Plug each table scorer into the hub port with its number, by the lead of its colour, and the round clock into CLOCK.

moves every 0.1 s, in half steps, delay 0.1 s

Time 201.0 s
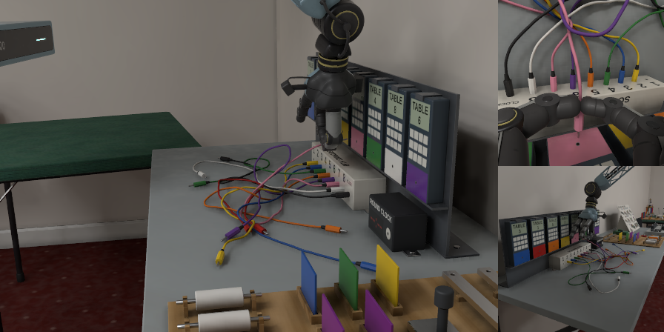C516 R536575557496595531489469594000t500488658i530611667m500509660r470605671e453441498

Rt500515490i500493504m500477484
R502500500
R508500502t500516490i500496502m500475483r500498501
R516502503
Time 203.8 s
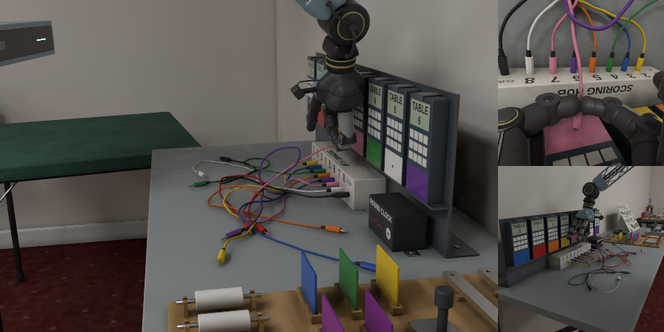C516 R543576558502595531482469593000t500488660i530595676m500508662r470595676e454444499

R510482500
R510484500
R508488502501500496500
R508488502
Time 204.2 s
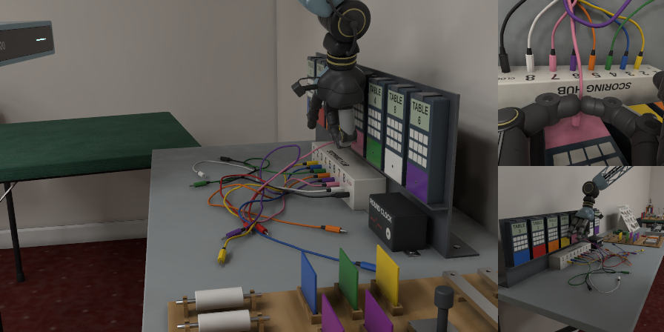C516 R543574558502595531482469593000t500488660i530595676m500508662r470595676e454443499

hold
R510488500t500523483
hold
hold
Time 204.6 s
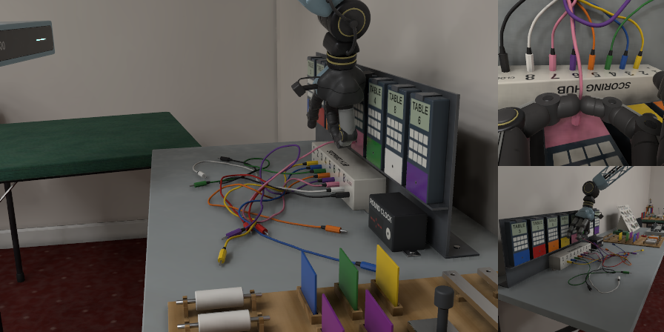C516 R543574558502595532482469593000t500488661i530595676m500508662r470595676e454443498

hold
hold
R506490501
R494488499
